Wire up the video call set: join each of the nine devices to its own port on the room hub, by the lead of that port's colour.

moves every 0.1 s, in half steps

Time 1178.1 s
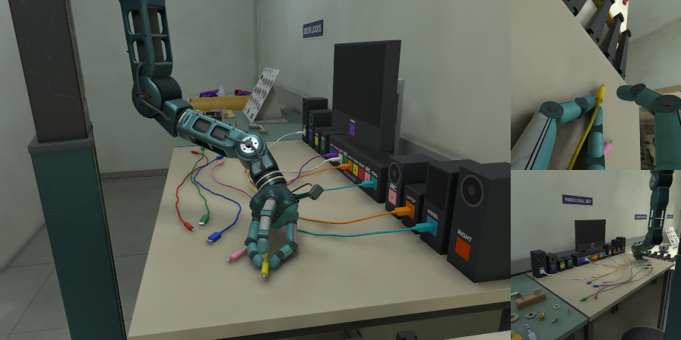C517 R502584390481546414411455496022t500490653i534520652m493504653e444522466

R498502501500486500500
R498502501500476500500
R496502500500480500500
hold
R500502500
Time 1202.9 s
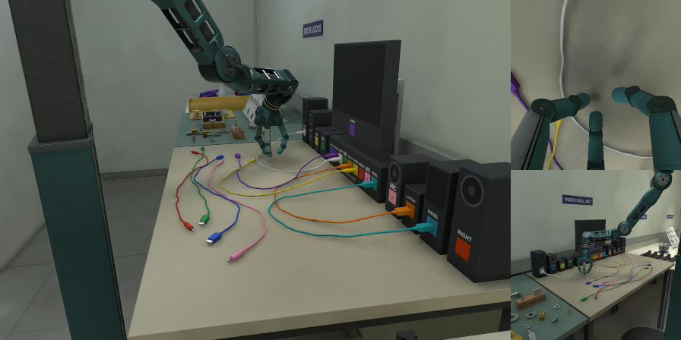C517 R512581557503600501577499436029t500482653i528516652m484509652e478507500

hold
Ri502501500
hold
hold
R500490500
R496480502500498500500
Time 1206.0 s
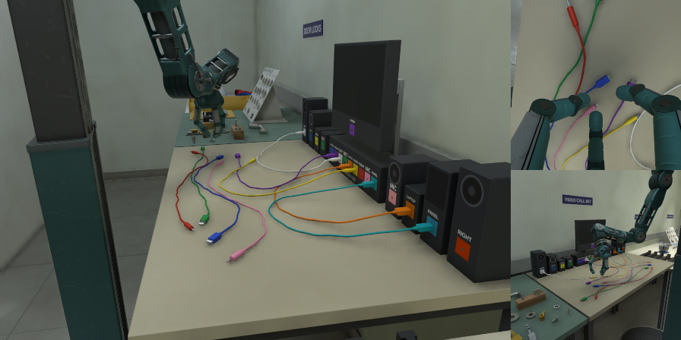C517 R466564562505600509600496495033t500482653i533519653m485509652e455516496

R504502498 B504500444
B505500435
B505500429
R502502499500502500500 B505500424
B505500421
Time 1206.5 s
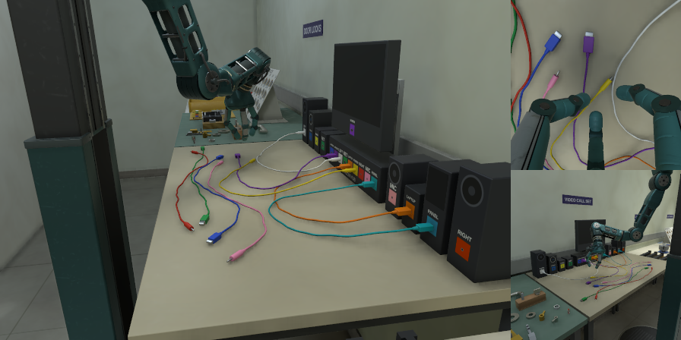C517 R493564549507600507595496469033t500482653i533519653m485509652e465516488

B505500419
B505499419
B505499421
B505500426
B505500432
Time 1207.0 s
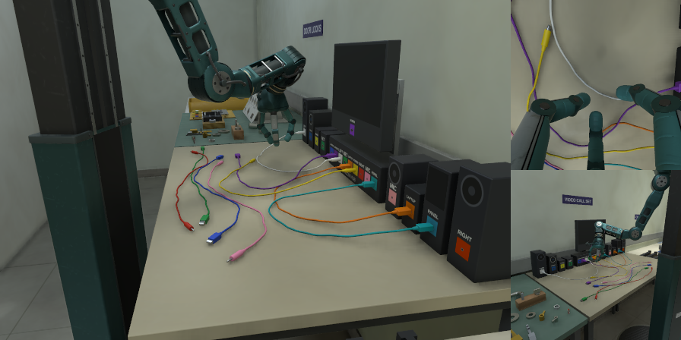C517 R518564526508600505583496444033t500482653i533519653m485509652e474516476

B505500439
B504500448
R498502501 B503500459
B502500470
B501500482
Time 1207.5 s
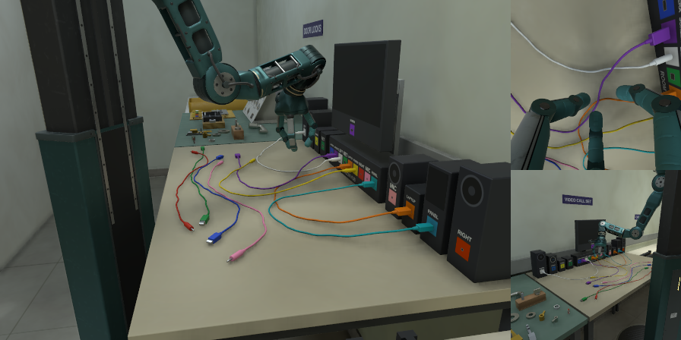C517 R529564511509600504573496432033t500482653i533519653m485509652e478516467

R499502503
R499502503500498500500
hold
hold
hold
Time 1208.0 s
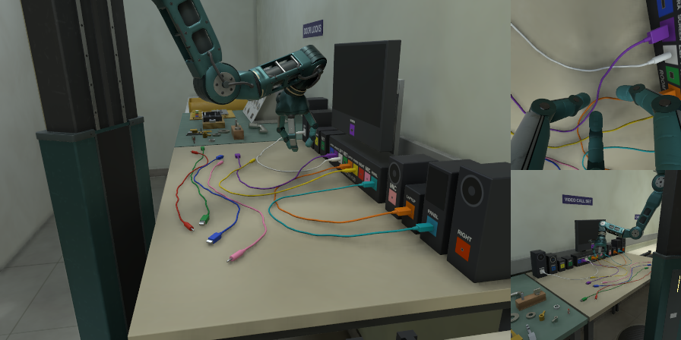C517 R529564511509600504573496432033t500482653i533519653m485509652e479516466

R491506509500494500500
R481512521498486501500
R471516532498480501500
R466520539499476503500
R459524548497470504500
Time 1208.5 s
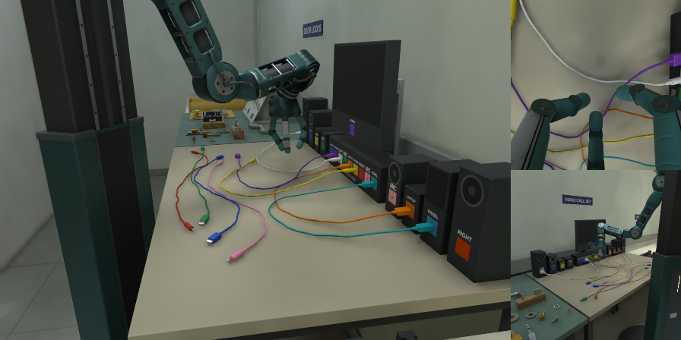C517 R522568518507600504583496444033t500482653i533519653m485509652e478516469

R454526555497464504500
R451526558499462503500
R448526557499462503500
R448526557496464502500
R447526556496464502500
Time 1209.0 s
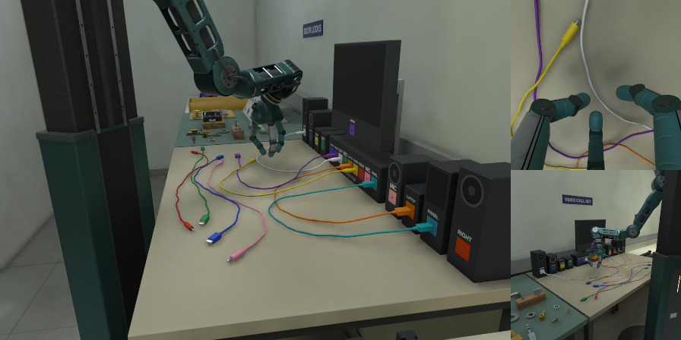C517 R509574533504600503597497475033t500482653i533519653m485509652e478513479

R449524555499464503500
R450524552499464503500
R455520545499470503500
R462516539499474503500
R471512528501480502500
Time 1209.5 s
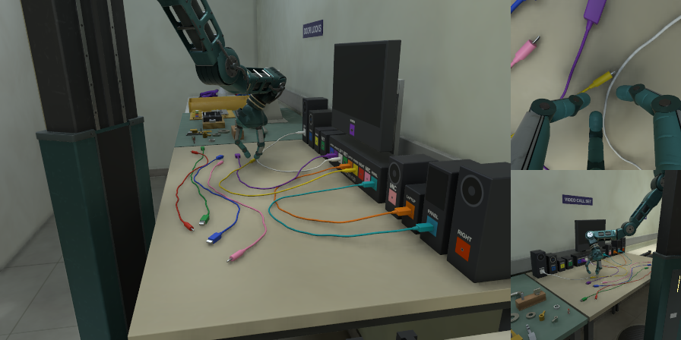C517 R497579545501600502600499503033t500482653i533519653m485509652e478508491

R479510520500486500500
hold
R497502504500498500500
hold
R500502500
R500504500
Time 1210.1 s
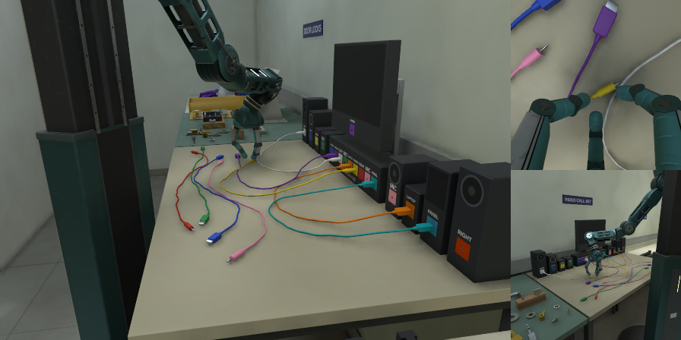C517 R495580547501600502600499508033t500482653i533519653m485509652e477506494

R500512504
R499518507502500499500
R500520504
R501516502
R501512502
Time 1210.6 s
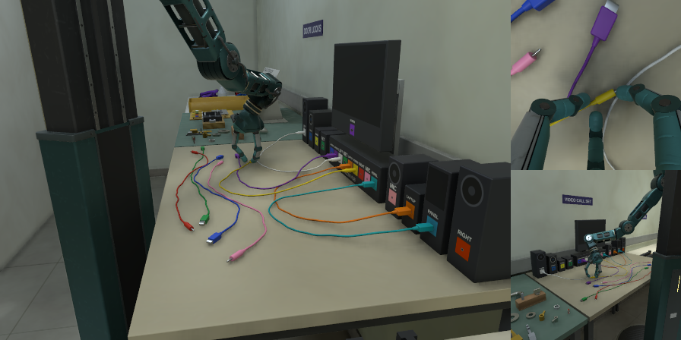C517 R495583548502600503600498508033t500482653i533519653m485509652e478505495

R500508500
R500508500
hold
hold
hold
Rt500507500m506497500
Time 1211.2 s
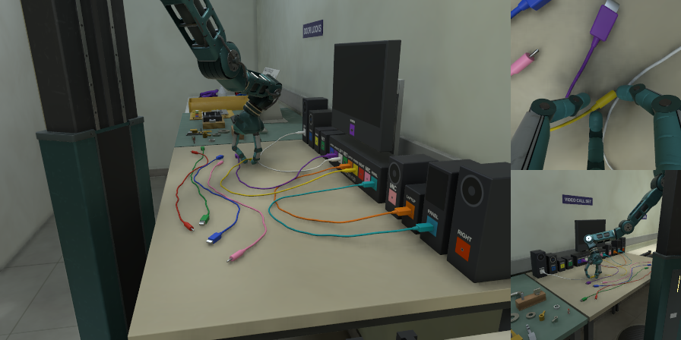C517 R495584548502600503600498508032t500483653i534519653m485509652e478504496

hold
Ri499500500m506497500
Rm505497500
Rm503498500
Ri499499500
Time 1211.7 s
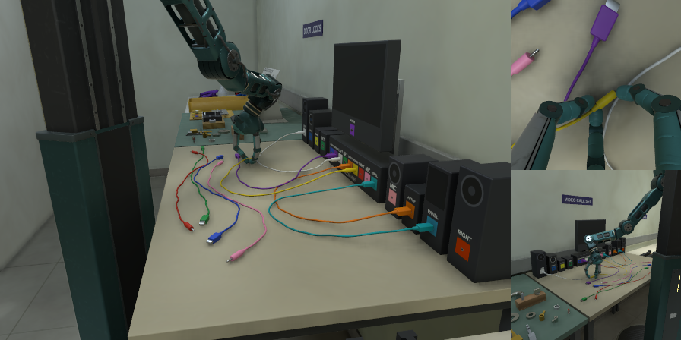C517 R495584548502600503600498508023t500489653i534519653m492505653e478505496

hold
hold
hold
hold
R500502500507500496500
R499502498514500493500
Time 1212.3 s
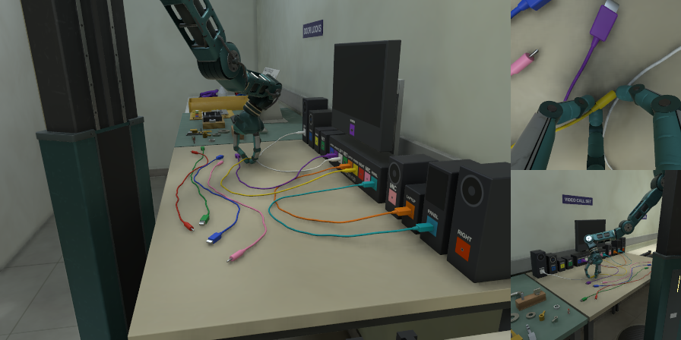C517 R495584549502600505600497508022t500489653i533519653m492504653e478506494

R497502495524500490500i501500500
R497500495529500487500
R496502493530500485500
R497502495532500484500
R497504495532500484500
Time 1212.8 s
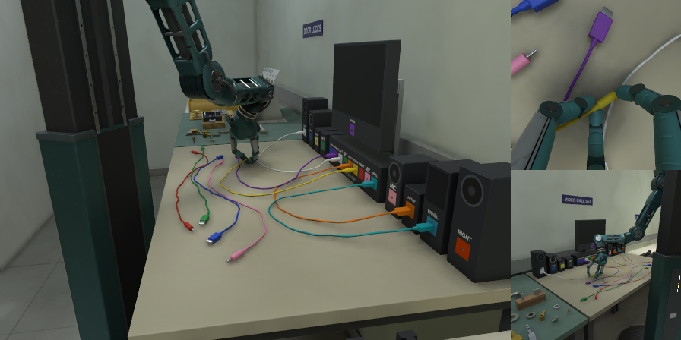C517 R495584548512596526599486506022t500489653i534519653m492504653e468516478

R499504494532500484500
R499504494531500486500t500501500
R497504495531500486500
R498504496532500484500
R497504495532500484500
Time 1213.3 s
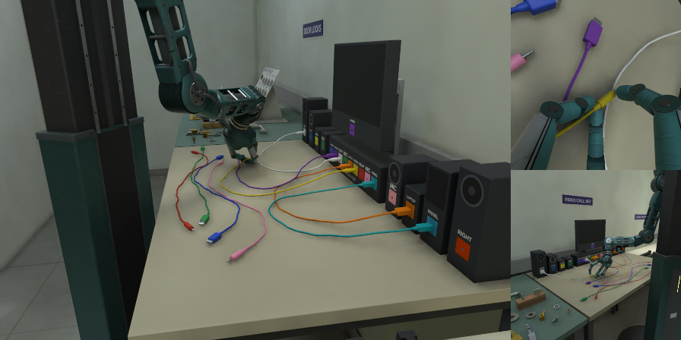C517 R495584547526580555595470499022t500490653i534519653m492504653e459521463

R497504495532500484500
R497506495530500485500
R498506496530500485500
R498506496531500486500
R500506496529500487500
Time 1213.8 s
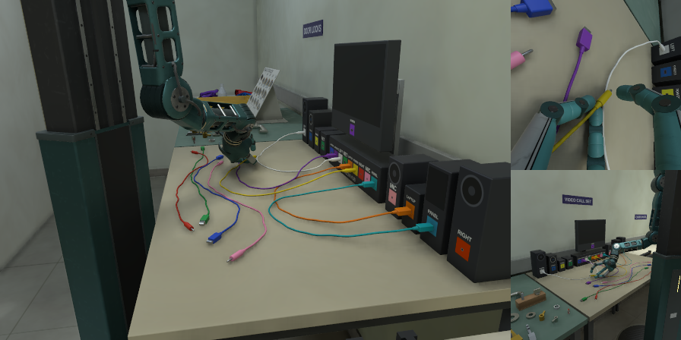C517 R494584547535557574591460489022t500490653i534519653m492504653e452522453

R500506496523500488500
hold
R499502498504500498500
hold
hold
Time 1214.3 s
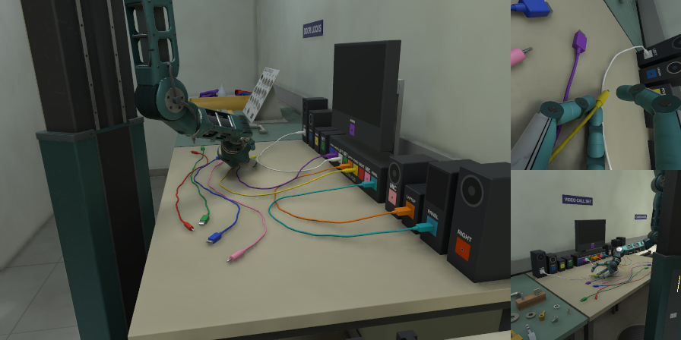C517 R494584546538547580589456484022t500490653i534519653m492504653e450522451

hold
R498502501500512500500
R496502502500522500500
R496502500500516500500
hold
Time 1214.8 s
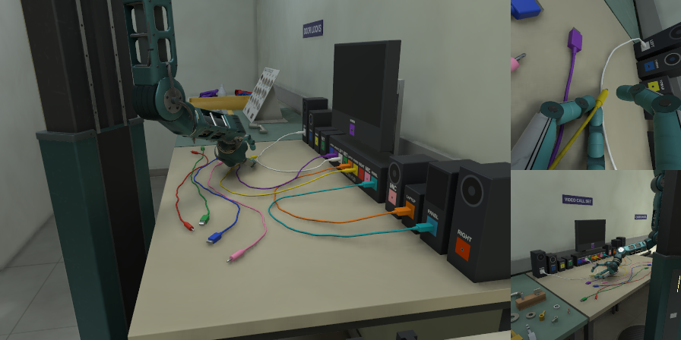C517 R494584547545547576587456476022t500490653i534519653m492504653e449522449

hold
hold
Rt500502500i495497502m502499499
hold
Ri494497502
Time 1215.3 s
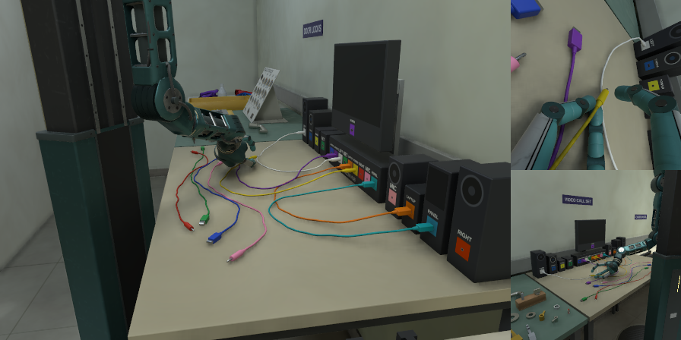C517 R494584546545547576587457475018t500491653i531518654m493504652e449522449

Ri494497502
Ri494497502
Ri494497501
Ri492495500
Ri491495499
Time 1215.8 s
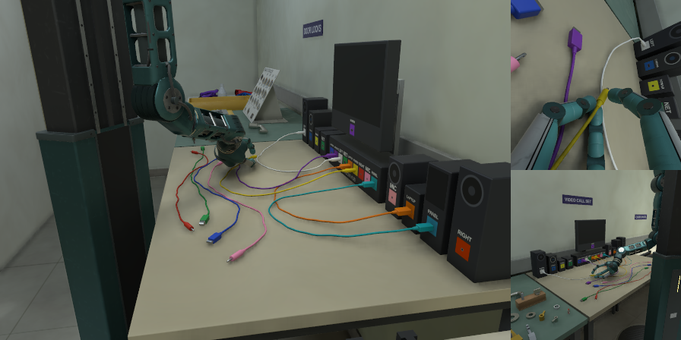C517 R494584546545547576587456475012t500491653i523514656m493504652e449522449

Ri490494498
Ri490494497
Ri490494496m501499499
Rt500501499i489494495m502499498
Rt500502498i489493495m503498497
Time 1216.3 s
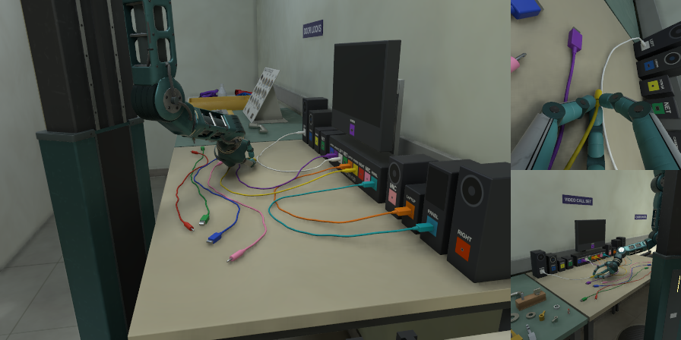C517 R494584546545547576587456475003t500490653i511506654m493504652e449522449

Rt500503497i489494494m505497496
Rt500505496i489494494m506497496
R500504500t500507496i489494494m507496496
Rt500509497m507496497
R500500500
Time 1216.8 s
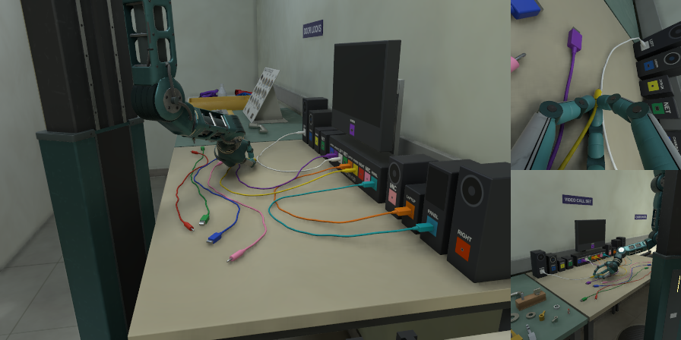C517 R494584547545547576586456475002t500490652i509505653m494504651e449522449

R500494500
R501486502t500502499i498499499m501499499
R501482502t500503499i496498499m502499499
R500482500t500504498i494497498
R500482500t500507497i492495497m504498498
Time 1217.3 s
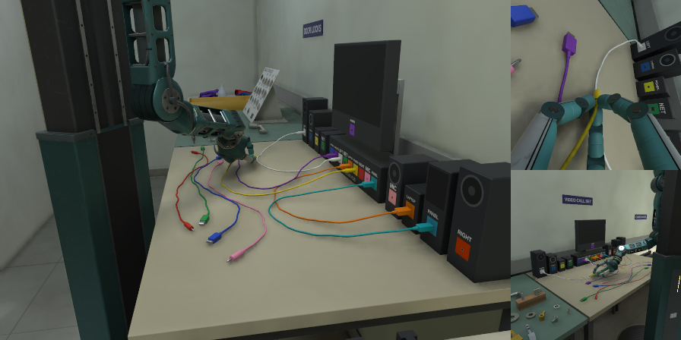C517 R494581547545547576587456475003t500490653i510505654m493504652e448522448

R500486500t500508496i490494495m505497497
R500494500t500510495i489494494m506496497
hold
hold
R500490500
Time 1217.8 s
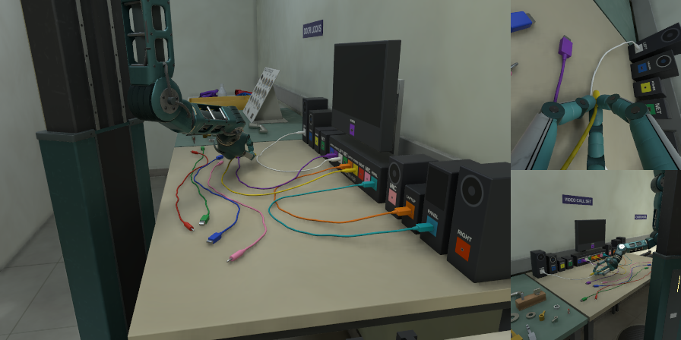C517 R494578547545547576587456475001t500490653i509505654m494504652e447522447

R503476501500502500500
R508472507501506497500
R517476516504512494500
R531484527505520493500
R541490533506528490500
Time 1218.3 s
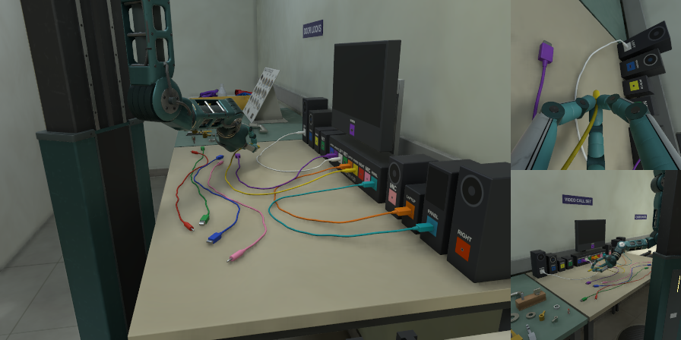C517 R498572549553544572583454467001t500490653i509505654m494504652e448522448

R544494538506530490500
R547494539508530489500
R545494536506528490500
R538494530506526490500
R530496525507520492500
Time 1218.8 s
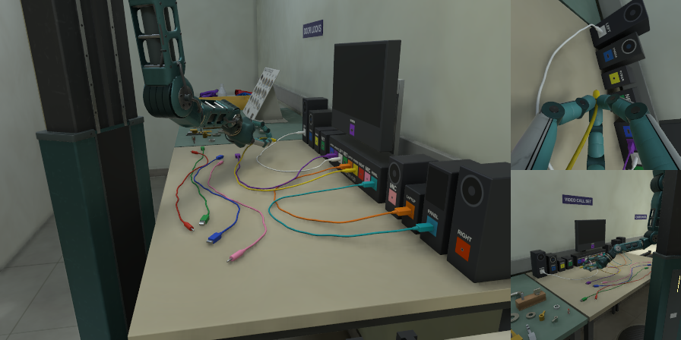C517 R510569559574534558566450444001t500490653i509505654m494504652e453522458

R525498519506514495500
R514500511504508498500
hold
hold
hold
hold
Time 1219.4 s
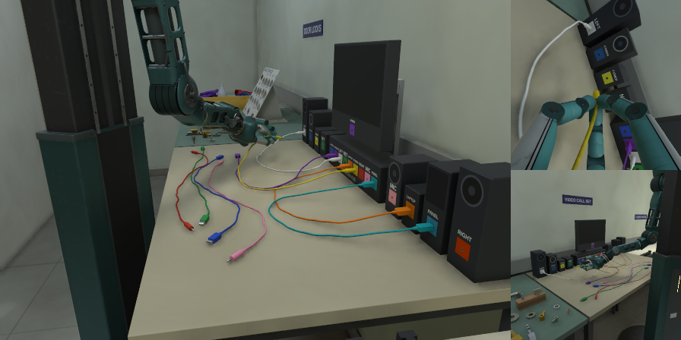C517 R514569561579531553561450438001t500490653i509505654m494504652e455522462

R501502497
hold
hold
R502502499
hold
hold
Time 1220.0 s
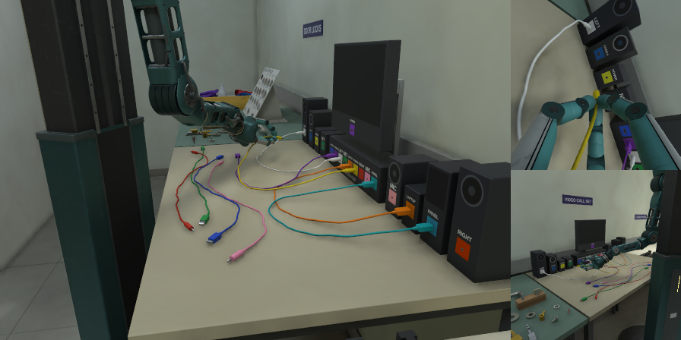C517 R514569561579531553561450439001t500490653i509505654m494504652e455522462

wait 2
Re498508496
Re497516495
Re496522493
R500500500e496526493
Re496530493
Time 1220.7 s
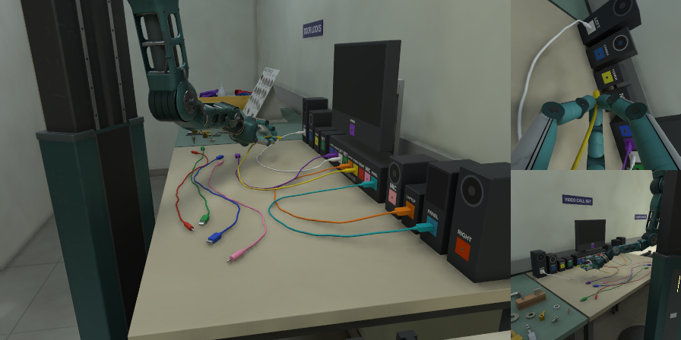C517 R514569561579531553561450439001t500490653i509505654m494504652e454526460

Re496534493
Re496538493
Re497542495
Re497544495
Re498544496
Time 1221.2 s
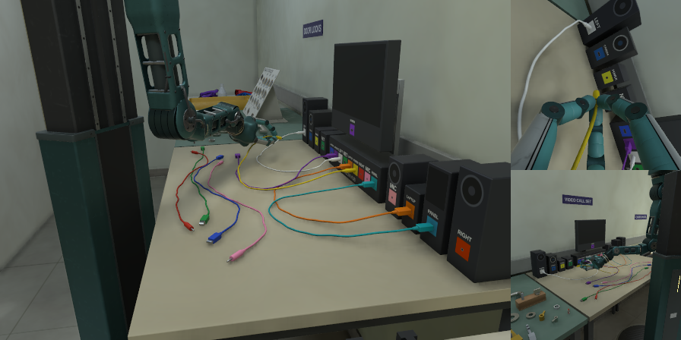C517 R514569561579531553561450439001t500490653i509505654m494504652e453536459

Re499544498
Re500544500
Re501544502
Re502542504
Re503542505
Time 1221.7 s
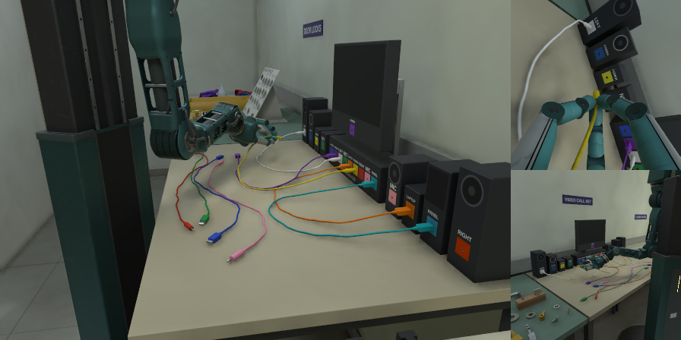C517 R514569561579531553561450439001t500490653i509505654m494504652e453547459

Re503540505
Re503536505
Re503530505
R500504500e503524505
Re503518505
